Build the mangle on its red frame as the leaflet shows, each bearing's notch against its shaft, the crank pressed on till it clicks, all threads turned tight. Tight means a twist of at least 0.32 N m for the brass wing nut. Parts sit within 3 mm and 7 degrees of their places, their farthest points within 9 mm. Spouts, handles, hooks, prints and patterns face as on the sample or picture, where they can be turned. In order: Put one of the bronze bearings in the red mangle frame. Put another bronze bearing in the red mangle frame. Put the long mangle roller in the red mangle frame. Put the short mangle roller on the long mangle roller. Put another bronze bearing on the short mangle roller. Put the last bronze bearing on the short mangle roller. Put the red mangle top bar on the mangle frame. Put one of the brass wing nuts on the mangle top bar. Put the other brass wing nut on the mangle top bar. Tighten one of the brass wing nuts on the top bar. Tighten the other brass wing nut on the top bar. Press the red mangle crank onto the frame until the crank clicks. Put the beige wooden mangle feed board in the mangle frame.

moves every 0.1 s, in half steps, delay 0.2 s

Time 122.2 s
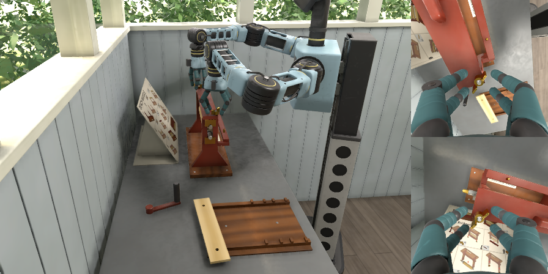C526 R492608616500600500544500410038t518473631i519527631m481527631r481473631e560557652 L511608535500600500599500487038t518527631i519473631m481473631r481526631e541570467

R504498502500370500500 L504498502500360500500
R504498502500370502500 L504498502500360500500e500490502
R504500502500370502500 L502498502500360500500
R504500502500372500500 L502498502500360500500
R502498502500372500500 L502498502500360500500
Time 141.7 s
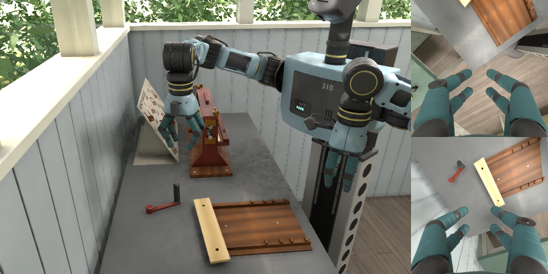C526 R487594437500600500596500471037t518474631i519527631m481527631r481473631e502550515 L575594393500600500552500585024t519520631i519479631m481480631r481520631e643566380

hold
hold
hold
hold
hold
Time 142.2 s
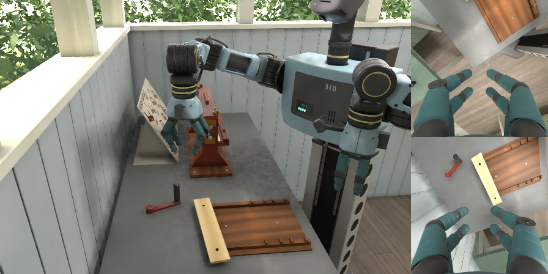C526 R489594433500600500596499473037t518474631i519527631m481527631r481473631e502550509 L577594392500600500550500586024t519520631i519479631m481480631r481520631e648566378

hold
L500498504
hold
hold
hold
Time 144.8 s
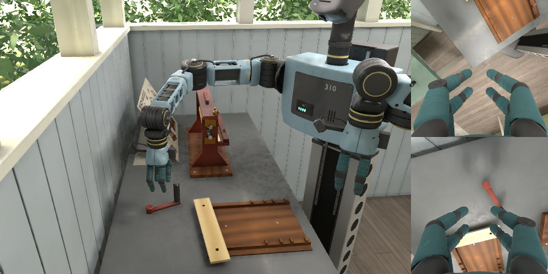C526 R466640460500600500512500599037t518474631i519527631m481527631r481473631e492574532 L578594392500600500550500586024t519520631i519479631m481480631r481520631e648566378

R473568533500440502500e502526504
R484560522500460500500e504524498
R491546513e504522496
R499528506e501514492
hold
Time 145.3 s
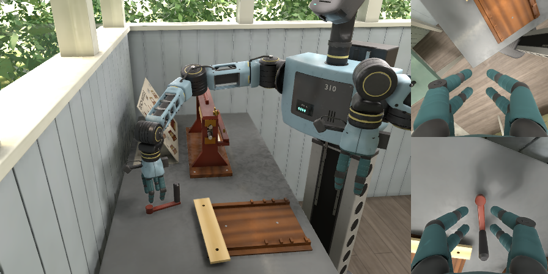C526 R459657468500600500459500591037t518474631i519527631m481527631r481473631e492579533 L578594392500600500550500586024t519520631i519479631m481480631r481520631e648566378

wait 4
R502498500
hold
hold
R502498500
hold
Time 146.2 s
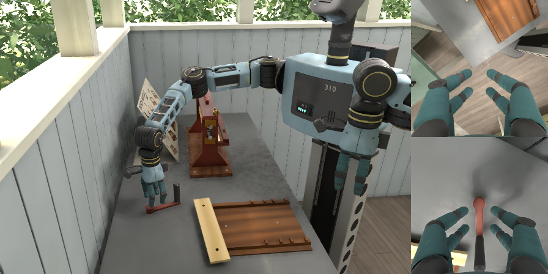C526 R458661468500600500456500590037t518474631i519527631m481527631r481473631e492581533 L578594391500600500550500586024t519520631i519479631m481480631r481520631e648566378

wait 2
R500510502
R500522504498498502500
R500536504
R500542504
R502542502
R502534502t500506500i500495500m500495500r500505500
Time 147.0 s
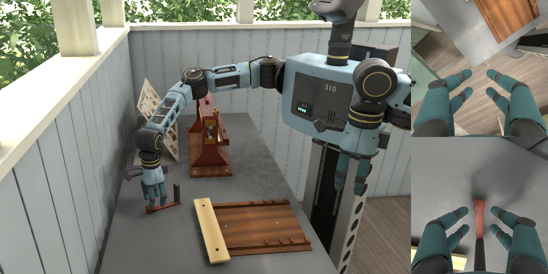C526 R458664468500600500456500590037t518474631i519527631m481527631r481473631e492582533 L578594391500600500550500586024t519520631i519479631m481480631r481520631e648566378

R502524502500500500500
Rt500506500i500495500m500495500r500505500
Rt500506500i500495500m500495500r500505500
Rt500506500i500495500m500495500r500505500
Rt500506500i500495500m500495500r500505500
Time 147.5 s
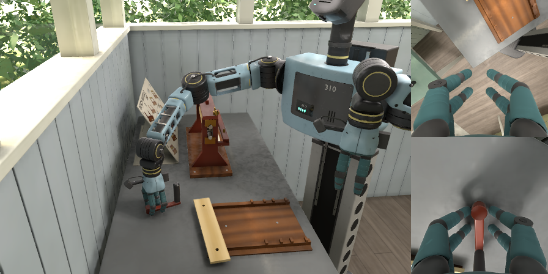C526 R458670468500600500455500590027t518479631i519522631m481523631r481477631e493585531 L578594391500600500550500586024t519520631i519479631m481480631r481520631e648566378

Rt500500499i500500499m500495500r500505500
Ri500500499m500495500r500505500
Rm500495500r500505500
Rt500506498i500491497m500493497r500507497
Rt500519493i500473489m500475488r500525488
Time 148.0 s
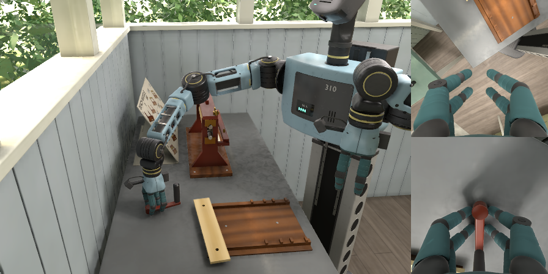C526 R458670468500600500455500589024t518481631i519521631m481516631r481484631e493585531 L578594391500600500550500586024t519520631i519479631m481480631r481520631e648566378

Rt500528486i500460477m500461474r500539474
Rt501528485i500459474m500460472r500539472
Rt501528484i500459473m500460470r500539471
Rt501526486i500460475m500461472r500538473
Rt500521490i500467482m500467480r500531481
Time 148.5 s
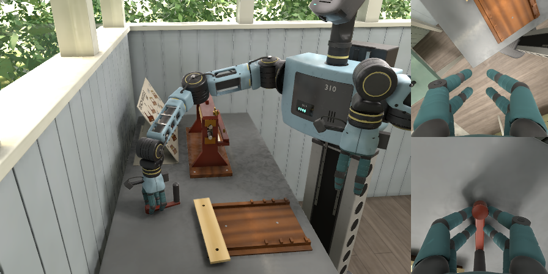C526 R458670469500600500455500590017t518485630i519518630m481514631r481487630e493586531 L578594391500600500550500586024t519520631i519479631m481480631r481520631e648566378

Rt500520491i500468483m500468481r500530482
R500494502
R500480502
R500458502
R502430500
R502404502
R502384502t501523488i500464479m500465477r500534478
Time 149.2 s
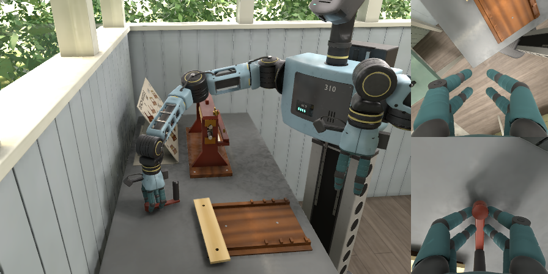C526 R458667468499600500455500590018t518485630i519518630m481514631r481487630e493584532 L577594391500600500550500586024t519520631i519479631m481480631r481520631e648566378

R502370502t501526486i500460475m500461473r500537474
R502364502t501528484i500457471m500458469r500540470
R502360502t500528484
R502360502
R502360502e502446496
